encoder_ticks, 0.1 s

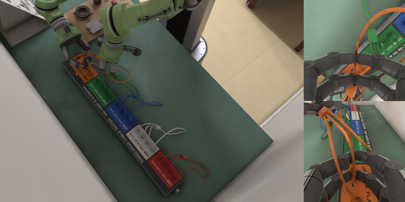R joints 5 9 39 31 96 -90 17, 613 -18 77, 26 89 -38, 96 -26 5, 0, tips 18 -1 144, 18 7 145, -18 6 146, -18 -9 145. L joints -11 9 48 57 135 138 -13, 571 73 128, 7 -14 -99, 90 43 0, 0, tips 18 8 132, 18 -5 132, -18 -7 132, -18 7 132. Torso joints 735. Base. Camera 885 431 980, -32 -17 -93, -61 79 6
2108,2147,2495,2399,3141,1024,2245,0,18,-1,144,18,7,145,-18,6,146,-18,-9,145,1926,2146,2591,2695,3588,3613,1896,0,18,8,132,18,-5,132,-18,-7,132,-18,7,132,735,0,0,2048

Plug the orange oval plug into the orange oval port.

2108,2148,2495,2397,3142,1020,2250,0,18,37,110,18,-44,91,-18,-46,88,-18,44,92,1926,2147,2593,2690,3587,3614,1885,0,18,0,127,18,7,124,-18,5,124,-18,-5,125,735,0,0,2048
